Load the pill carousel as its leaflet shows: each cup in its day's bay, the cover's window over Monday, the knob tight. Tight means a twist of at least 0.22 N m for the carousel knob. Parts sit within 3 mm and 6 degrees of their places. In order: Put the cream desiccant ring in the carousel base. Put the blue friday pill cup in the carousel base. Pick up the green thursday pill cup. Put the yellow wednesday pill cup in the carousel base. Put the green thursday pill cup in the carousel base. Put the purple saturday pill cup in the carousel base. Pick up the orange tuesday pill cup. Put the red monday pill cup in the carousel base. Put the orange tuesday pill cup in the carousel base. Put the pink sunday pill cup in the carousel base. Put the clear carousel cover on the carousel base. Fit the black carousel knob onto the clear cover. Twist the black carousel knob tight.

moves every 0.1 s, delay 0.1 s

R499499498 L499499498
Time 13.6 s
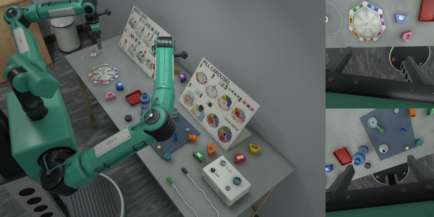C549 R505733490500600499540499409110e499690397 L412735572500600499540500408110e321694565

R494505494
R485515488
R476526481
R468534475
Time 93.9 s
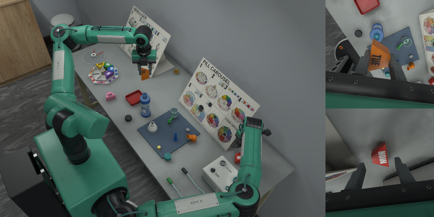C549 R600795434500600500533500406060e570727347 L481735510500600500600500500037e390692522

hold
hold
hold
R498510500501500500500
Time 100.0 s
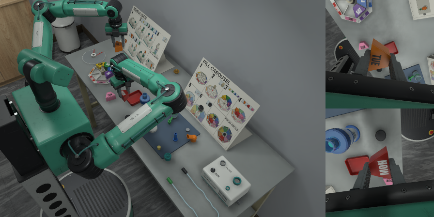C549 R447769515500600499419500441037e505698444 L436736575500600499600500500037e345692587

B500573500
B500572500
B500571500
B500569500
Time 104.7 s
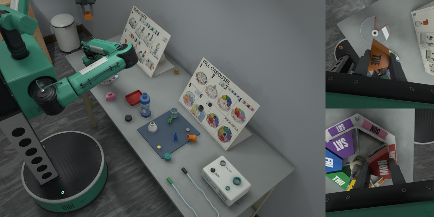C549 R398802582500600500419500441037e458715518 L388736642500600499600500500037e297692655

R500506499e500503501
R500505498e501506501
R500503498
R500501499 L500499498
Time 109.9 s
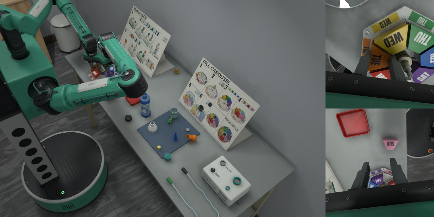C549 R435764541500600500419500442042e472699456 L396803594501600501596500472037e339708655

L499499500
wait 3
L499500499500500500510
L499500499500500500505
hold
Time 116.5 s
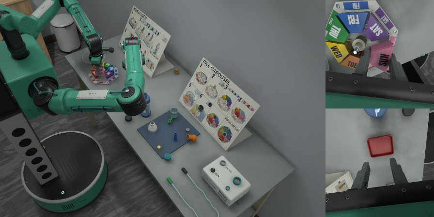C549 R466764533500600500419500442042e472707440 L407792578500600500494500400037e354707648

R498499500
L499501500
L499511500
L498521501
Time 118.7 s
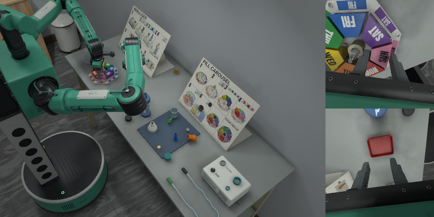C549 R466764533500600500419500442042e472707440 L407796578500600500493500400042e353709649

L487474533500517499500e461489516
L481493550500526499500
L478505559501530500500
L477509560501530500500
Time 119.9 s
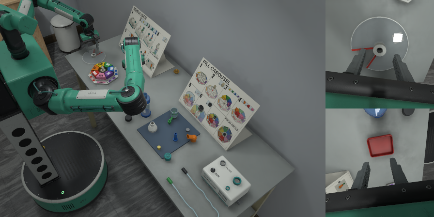C549 R466764533500600500419500442042e472707440 L384796636500600499410499457057e298718662

hold
hold
hold
hold
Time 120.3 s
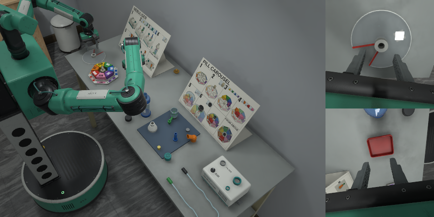C549 R466764533500600500419500442042e472707440 L384796637500600500409499458057e298718662

L500498498
L501498498
hold
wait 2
L497512497500500499500
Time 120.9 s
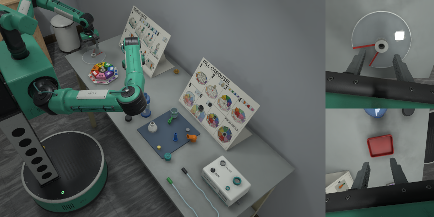C549 R466764533500600500419500442042e472707440 L385796637500600500409499458057e298718662

L496524495
L497525496
L499517498
L499513499
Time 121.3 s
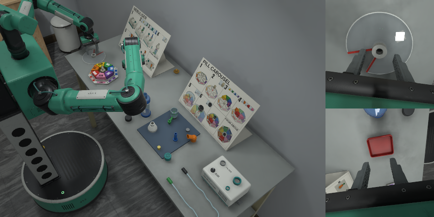C549 R466764533500600500419500442042e472707440 L384804636500600500409500458057e299722663

L499511499
L499508500e506500500
L499504500
L500501499
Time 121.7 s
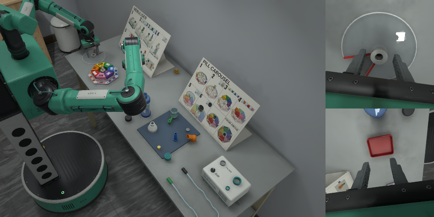C549 R466764533500600500419500442042e472707440 L384809636500600500409500458057e300722663

hold
hold
L499499500501500500467
hold
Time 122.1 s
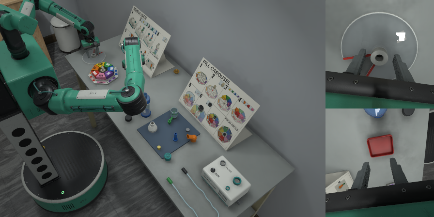C549 R466764533500600500419500442042e472707440 L384809636500600500409500458054e300723663

hold
hold
hold
hold
L500487499
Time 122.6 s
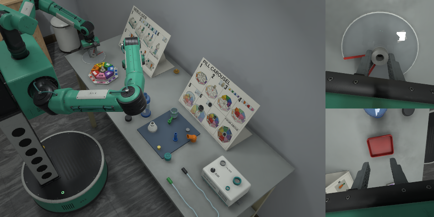C549 R466764533500600500419500442042e472707440 L384809636500600500409501458033e300722663

L500474498500498500500
L501466496500490500500
L503466492500480500500
L506471487500471500500e507487499
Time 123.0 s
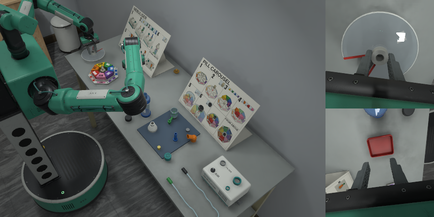C549 R466764533500600500419500442042e472707440 L384797634501600501416501445033e299719662

L509477482499466500500e516487498
L510482479499463500500e519488498
L511485476500463500500e523490498
L511488475500463500500e524490498
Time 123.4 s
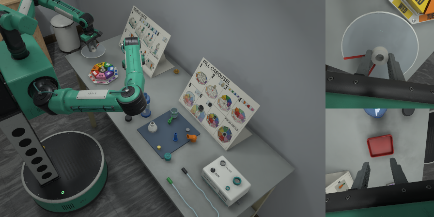C549 R466764533500600500419500442042e472707440 L388790627500600501449501414033e305714662

L512491474499462500500e526490497
L512493474499462500500e526490496
L512495474499463500500e527491495
L512496474499463500500
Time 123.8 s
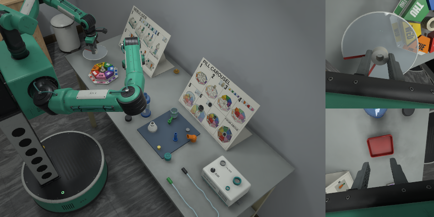C549 R466764533500600500419500442042e472707440 L393787617500600501501501400033e316709660

L512497473500462500500
L512498473500462500500
L512498473499463500500e529491491
L512498473499463500500
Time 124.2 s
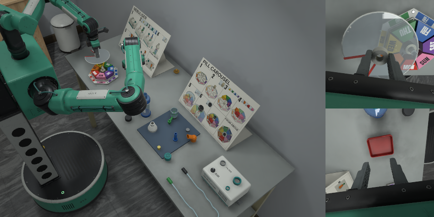C549 R466764533500600500419500442042e472707440 L399786606500600501553501415033e328706658

L512498473499462500500
L512499473499462500500
L512499475500464500500e527492488
L510499478500469500500e524492488
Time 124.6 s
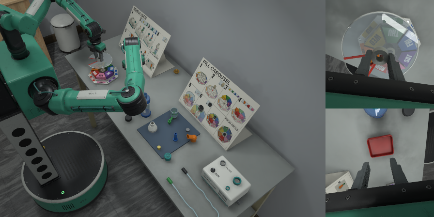C549 R466764533500600500419500442042e472707440 L405786594499600500592501461033e340703653

L507499483500476499500e517494491
L503499491499487499500
hold
L499499500500499500500
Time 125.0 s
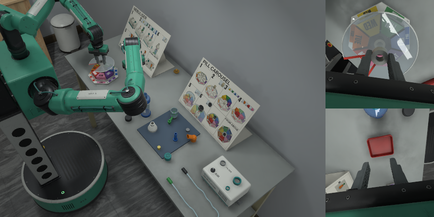C549 R466764533500600500419500442042e472707440 L408786589500600500598500482033e344701651

hold
hold
hold
hold
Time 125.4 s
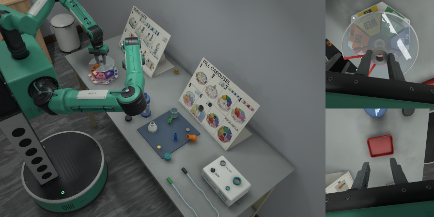C549 R466764533500600500419500442042e472707440 L408786589500600500599500483033e345701650

L498500501
hold
hold
hold
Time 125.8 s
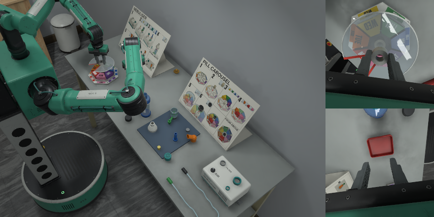C549 R466764533500600500419500442042e472707440 L407786590500600500599500483033e344701651

L498511500
L498522500
L498521500
L499513500
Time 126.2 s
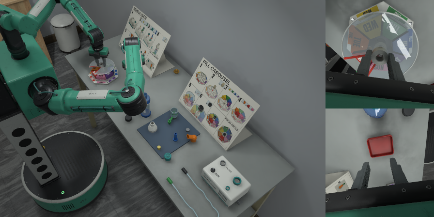C549 R466764533500600500419500442042e472707440 L407793590500600500598500483033e346705651

L499510499
L498510500
L498507500
L498504500
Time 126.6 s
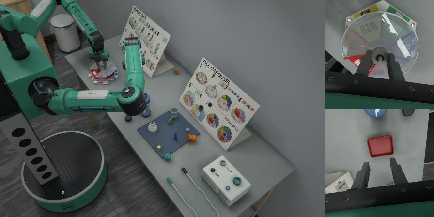C549 R466764533500600500419500442042e472707440 L407797590500600500598500483033e347707651

hold
hold
L499499500
hold
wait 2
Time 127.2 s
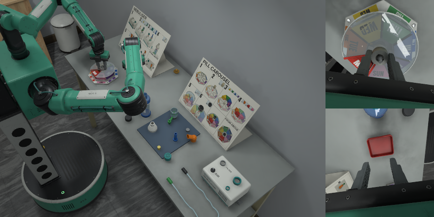C549 R466764533500600500419500442042e472707440 L407797590500600501599500483033e348707651

L499499500500500500512
hold
hold
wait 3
R494503486500498500518 L498487500
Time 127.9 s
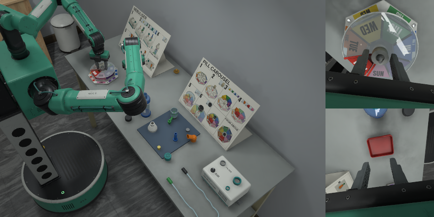C549 R466764533500600500419500442042e472707440 L407797590500600501599500483045e348707651

R489507470500495500500 L497474502
R484511452500492500500 L489459511
R481515444500491499500 L481450522e457479511
R480524444499490499500 L473449531e446482512
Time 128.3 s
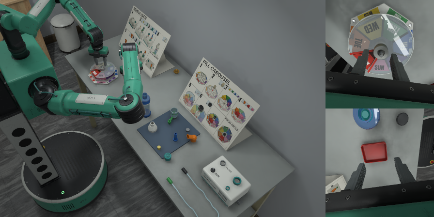C549 R461769515500600501425501434060e468712422 L404782594500600500599500483045e337700653

R482535451499490500500 L469452536e441488512
R488549466499490501500 L468455539e440494510
R493556480499490500500 L468455539500500500500e441497507
R496552491499491500500 L467455539e443501504
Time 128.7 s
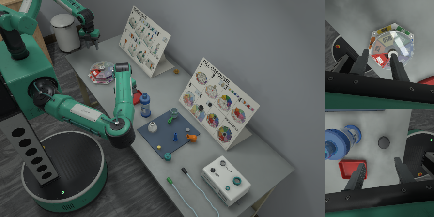C549 R456785500500600500434500425060e462723408 L392764607501600500598499483045e311697657

R498540497500493500500 L467455539e447503501
R498522499 L467454539
L468455537
R499499500 L472462531
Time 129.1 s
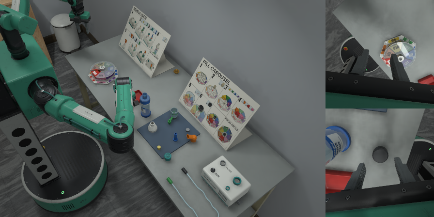C549 R455799499500600500441500419060e463726408 L379746623501600499598499483045e290699657

L479472524
L489484514
L496494505
hold
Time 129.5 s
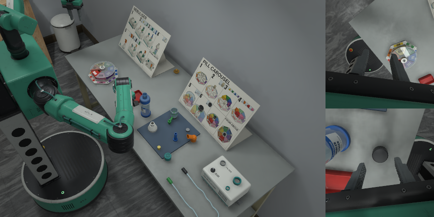C549 R455799499500600500441500419060e463726408 L371736631501600499598499482045e284701656

hold
hold
hold
R501509497
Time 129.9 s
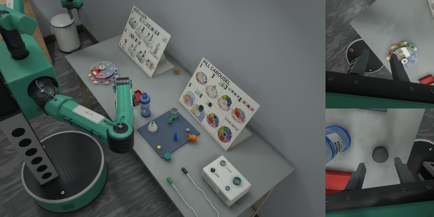C549 R455799499500600500441500419060e463726408 L371736631500600500598500483045e284701656

R501517495
R500519496
R500515499
R500513500
